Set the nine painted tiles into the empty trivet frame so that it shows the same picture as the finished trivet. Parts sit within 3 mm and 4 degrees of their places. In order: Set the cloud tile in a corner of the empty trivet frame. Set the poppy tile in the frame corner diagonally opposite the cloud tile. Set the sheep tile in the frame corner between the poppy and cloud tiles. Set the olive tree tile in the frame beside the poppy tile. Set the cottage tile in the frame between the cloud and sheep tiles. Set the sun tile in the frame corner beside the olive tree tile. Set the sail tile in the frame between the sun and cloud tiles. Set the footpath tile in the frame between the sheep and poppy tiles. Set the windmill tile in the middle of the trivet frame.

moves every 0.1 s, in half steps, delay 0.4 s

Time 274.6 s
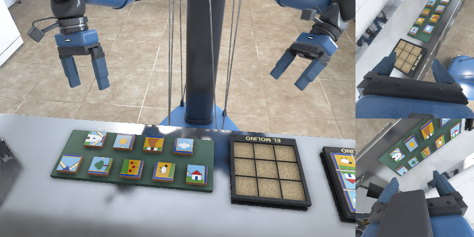C547 R442608379510592463586473457094e464580471 L568612386439566455474537589094e576582487

hold
B502501505
B506504518
B511507535
B516510550
B519513560
B520514564
B519513562
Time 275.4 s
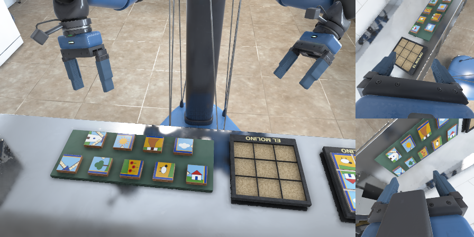C547 R447608375512592463587472460094e465580468 L573612387441566453471537588094e577582487

B517512555
B513509543
B507505527
B502501511
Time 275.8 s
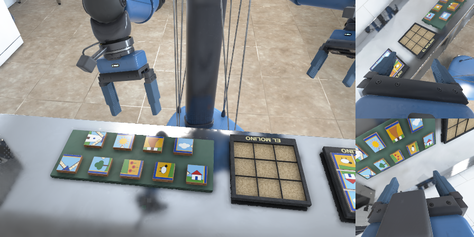C547 R479608353518592466593473477094e477580450 L600612388451566443455536581094e584582488

hold
hold
hold
hold
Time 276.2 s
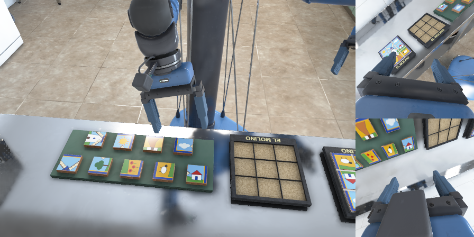C547 R499608343521592468596473487094e489580438 L616612392457566438446536576094e589582490

hold
hold
hold
hold
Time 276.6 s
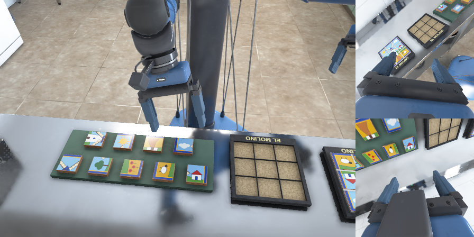C547 R498608344522592468595473487094e489580438 L614612392458566438446537576094e589582490

hold
R498506500 L498504500
R500520500e500518500 L500520500e500518500
R502536500e500536500 L502536500e500536500
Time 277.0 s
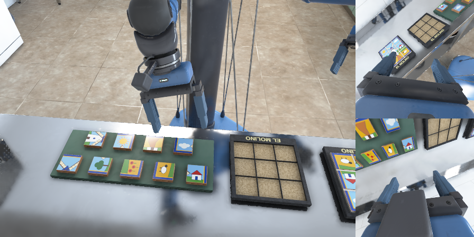C547 R499608344522592468595473487094e489580438 L615612392457566438446537576094e589582490

R502544500e500544502 L502546500e500544500
R500546500e500542502 L500546500e500542500
R500542500e500542500 L500542500e500540500
R500530500e500540496 L500530500e500540500
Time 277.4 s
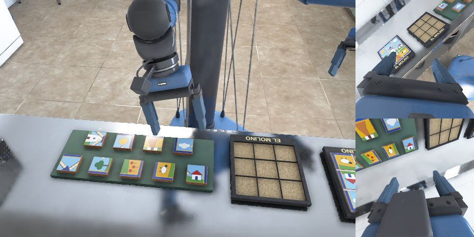C547 R499611344522592468595473487094e489581438 L615615392457566438446537576094e589583490

R500512500e500524496 Le500524500
hold
hold
hold
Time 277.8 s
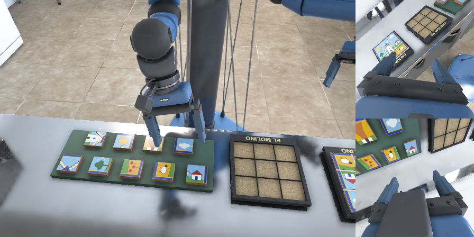C547 R499621344522592468595473487094e489591438 L615625392457566438446537576094e589593490

hold
R500500504502504498478
R500500506504508494500
R501500514509520487500
R502500524516534479500
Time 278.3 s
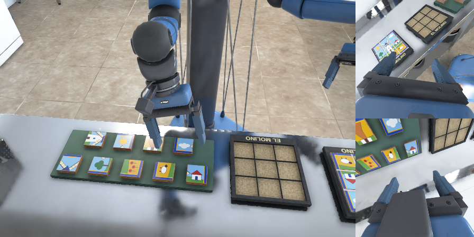C547 R499621344522592468595473487094e489594438 L615626392458566438446537576094e589596490

R502500532520544471500
R502504534524550470500
R503514536528552470500
R503526536530552470500
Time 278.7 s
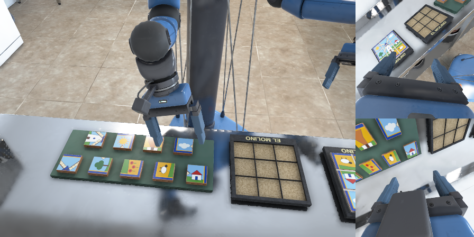C547 R499622345524592470592469478091e488594438 L615626392457566438446537576094e589596490

R503544538534552470500
R503558536534550472500
R501564536536550473500
R503566536538550475500
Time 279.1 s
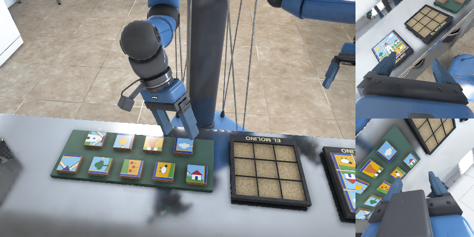C547 R499622352533591475573458446072e488595442 L615626392457566438446537576094e589596490

R504562534538546479500
R502554532536542481500
R500542528531536484500
R500532522525528488500
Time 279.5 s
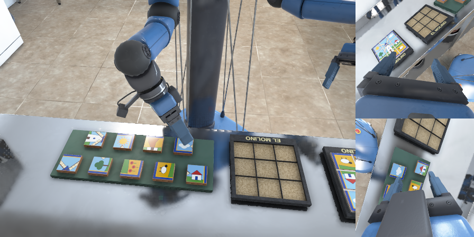C547 R500633360545588482536464414072e488595448 L615626392457566438446537576094e589596490

R501520514517518491500
R501512510510510497500
R500506504504504498500
hold
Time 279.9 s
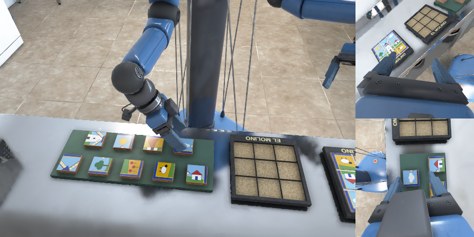C547 R501647368555583490496491401072e488596451 L615626392458566438446537576094e589596490

R500498500500500500500
hold
hold
R506506498
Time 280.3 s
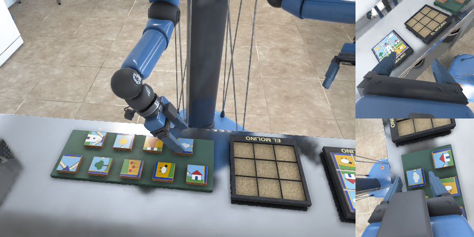C547 R501650370557581492487500401072e488596452 L615626392458566438446537576094e589596490

R512514499500498500500
R514520497
R512522499
R508518499
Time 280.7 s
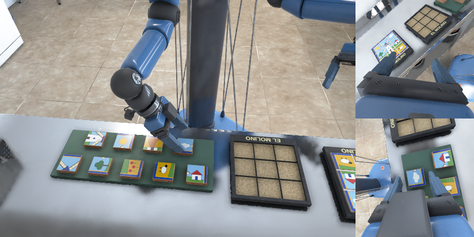C547 R501650370558581492486500401072e488596452 L615626392457566438446537576094e589596490

R504512500500498500494
R502506500
R500504500
hold
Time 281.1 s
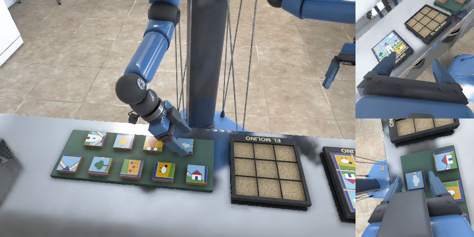C547 R503653370558581493487500401072e488596451 L615626392458566438446537576094e589596490

hold
R500498500500500502482
hold
hold
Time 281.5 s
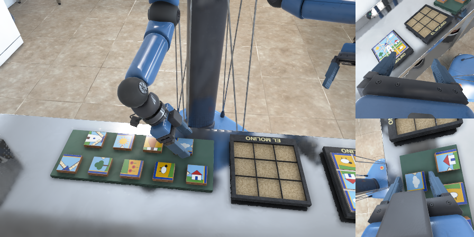C547 R504656370558581493488500401066e488596450 L615626392458566438446537576094e589596490

hold
R500500500500500498493
hold
R500500500
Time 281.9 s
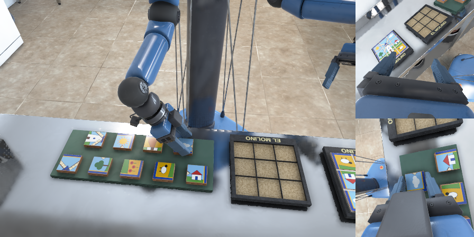C547 R504656369557582493488500401054e488596451 L615626392457566438446537576094e589596490

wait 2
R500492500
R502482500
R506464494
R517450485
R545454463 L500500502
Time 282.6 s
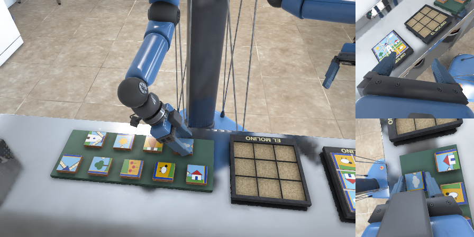C547 R504656369558581493488500401054e488596450 L615626392457566438446537576094e589596490

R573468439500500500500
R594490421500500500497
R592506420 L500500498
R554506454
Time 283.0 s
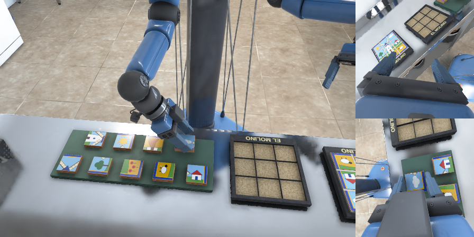C547 R506649368558581493488500401055e488596450 L615626392458566438446537576094e589596490

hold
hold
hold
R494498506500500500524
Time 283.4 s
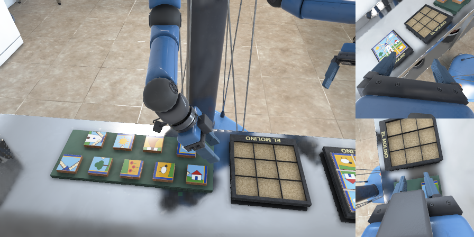C547 R522645355557582493488500401047e490593436 L615626392458566438446537576094e589596490

R483498509
R460496523500498500500
R437494540
R422496550500498500500
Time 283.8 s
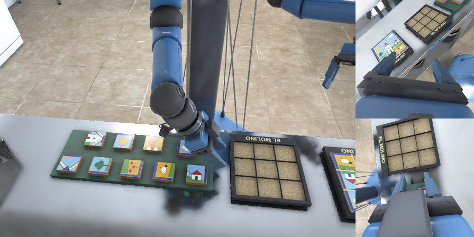C547 R526646351558582493488500401048e490593435 L615626392457566438446537576094e589596490

R418498552500496500500
R426500547
R441502538500498500500
R460504525
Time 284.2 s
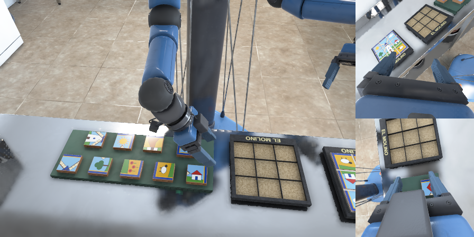C547 R518645356558582494489500401072e488594440 L615626392457566438446537576094e589596490

R475504514
R489502507
R496500504
hold
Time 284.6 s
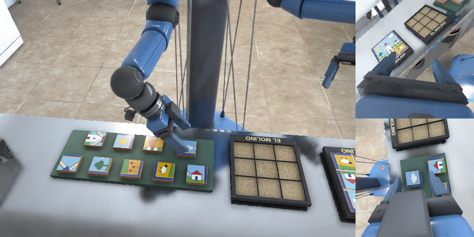C547 R502645367558581494491500400072e487595447 L615626392457566438446537576094e589596490

hold
hold
R504502500
R506504498
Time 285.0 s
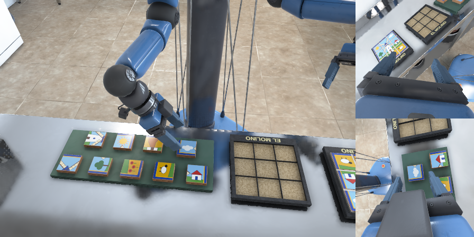C547 R498645368558581495491500400072e487595448 L615626392457566438446537576094e589596490

R508508499
R512512499
R514516501
R514514499
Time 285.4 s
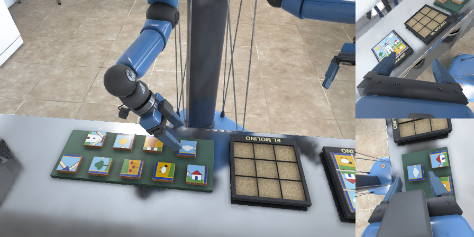C547 R499646369558581495491500400072e487595448 L615626392457566438446537576094e589596490

R510510499
R506506498
R502504500
hold
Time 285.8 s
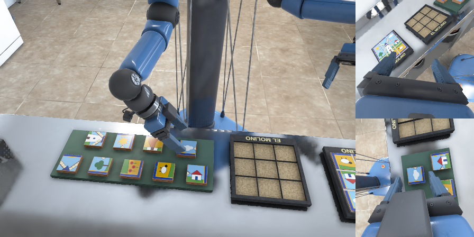C547 R501649368558581495491500400072e487595449 L615626392458566438446537576094e589596490

hold
hold
hold
R508506499
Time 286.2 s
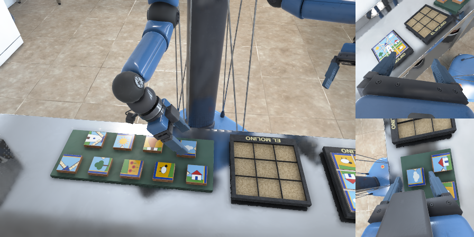C547 R502650368558581495491500400072e487595449 L615626392457566438446537576094e589596490

R514514497500502500500
R514518497500504500500
R514520499500504500500
R510518499
R504514500500502500494
R502508500
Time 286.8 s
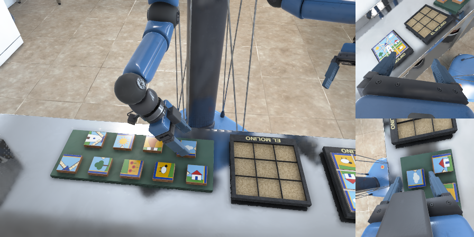C547 R504651368558581494490500400072e487595449 L615626392458566438446537576094e589596490

R500504500
hold
hold
R500500500500500500482
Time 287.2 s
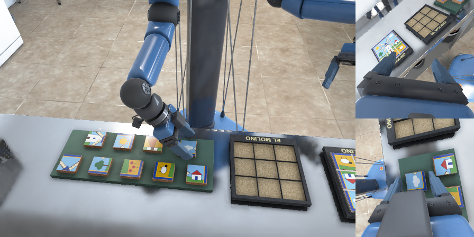C547 R506655367558581493488500401072e488596449 L615626392458566438446537576094e589596490

hold
hold
hold
R500498500500500500493
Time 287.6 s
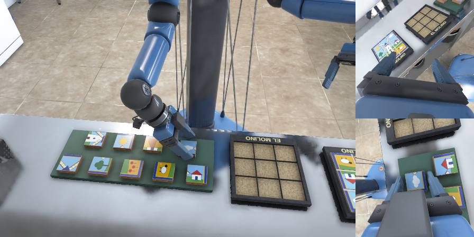C547 R506656367558581493488500401066e488596449 L615626392458566438446537576094e589596490

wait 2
R500492500
R502482500
R506464496
R517450487
R543452465
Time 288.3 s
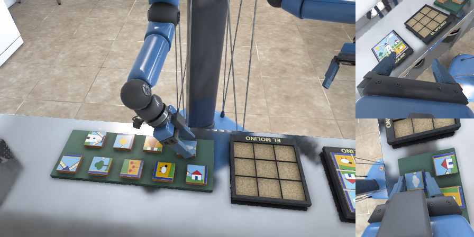C547 R506656367558581493488500401054e488596449 L615626392457566438446537576094e589596490

R568468443
R590488424
R600506415
R598514419
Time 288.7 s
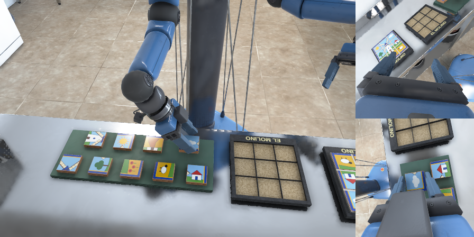C547 R508649366557582493488500401054e488596449 L615626392458566438446537576094e589596490

R587516428498500498500
R570514443
R551510458498500500500
R530508474
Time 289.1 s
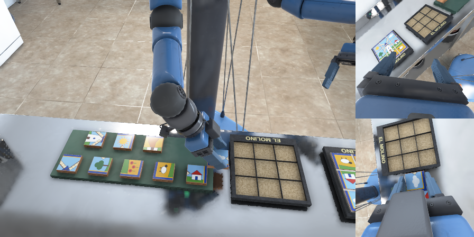C547 R529646349558582494488501401054e490593434 L615626392458566438446537576094e589596490

R513504487
hold
hold
hold
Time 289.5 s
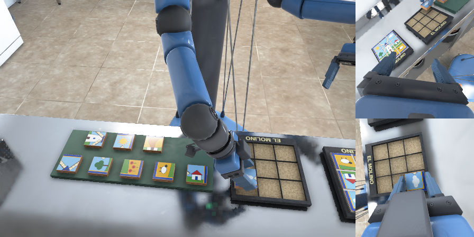C547 R543649338558581493489500401054e496587419 L615626392458566438446537576094e589596490

R500500500
hold
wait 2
R500506502
R500512502
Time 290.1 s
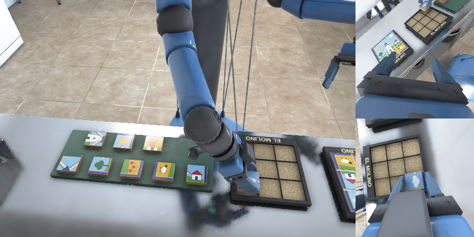C547 R544650336558581493489500401054e496586417 L615626392457566438446537576094e589596490

R500516502500502500500
R500518500
R500516500
R500510500
R500506502
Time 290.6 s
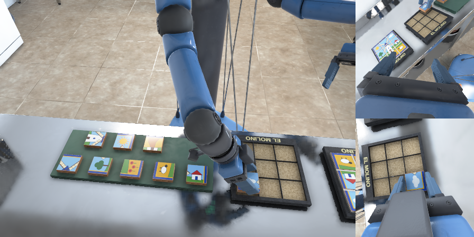C547 R544651336558581493489500401054e497586417 L615626392458566438446537576094e589596490

R500504502
hold
hold
R500502500500500500510
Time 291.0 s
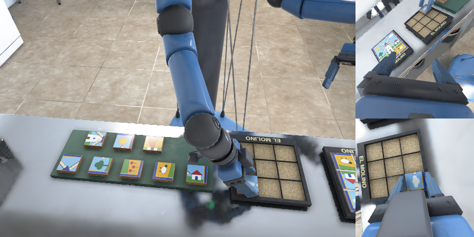C547 R544654336558581493488500401054e497586417 L615626392457566438446537576094e589596490

R500502500500500500508
hold
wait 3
R500494500500500500510
R500488500
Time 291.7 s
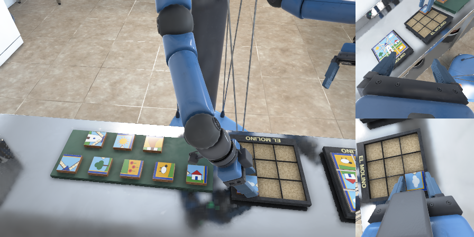C547 R544655336558581493488500401054e497586416 L615626392458566438446537576094e589596490

R496476502500502500500
R488460503500506500500
R466454506500520500500
R435460511500540500500
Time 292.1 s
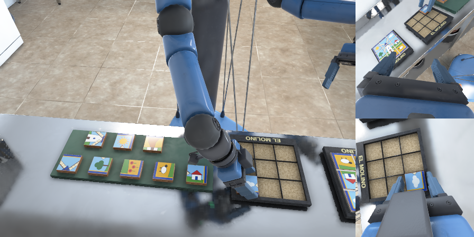C547 R544655336558581493488500401062e497586416 L615626392457566438446537576094e589596490

R406472517500556500500
R384486520500566498500
R372496523500572498500
R370502523500576500500
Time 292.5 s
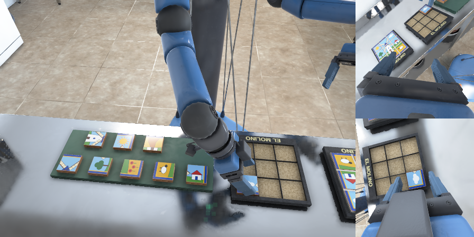C547 R541647337557581489481500402072e495589422 L615626392457566438446537576094e589596490

R368508524500576500500
R368512524500576500500
R370516525500574502500
R374520527498572502500
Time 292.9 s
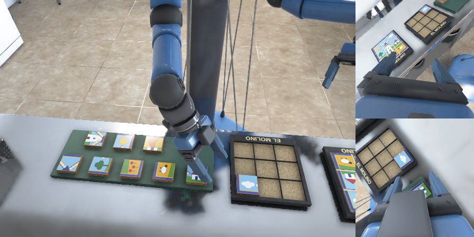C547 R517643341546581464438500422072e489595442 L615626392457566438446537576094e589596490

R388520526498564500500
R408518521500552500500
R433514515500538502500
R457510509500524502500
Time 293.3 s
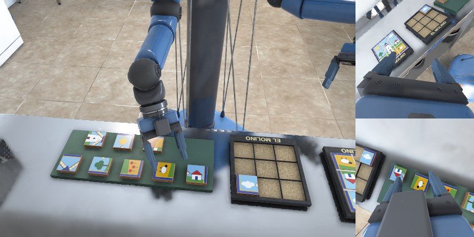C547 R492645346523581446408501461072e489596458 L615626392457566438446537576094e589596490

R478506504500514502500
R490502501
hold
hold
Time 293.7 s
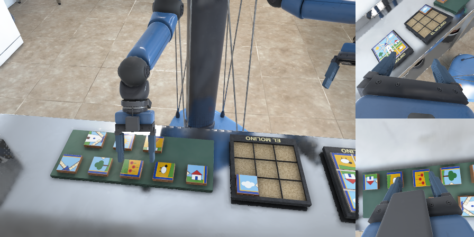C547 R468649351497580441400501506072e491596463 L615626392457566438446537576094e589596490

hold
hold
R498506494
R497514488
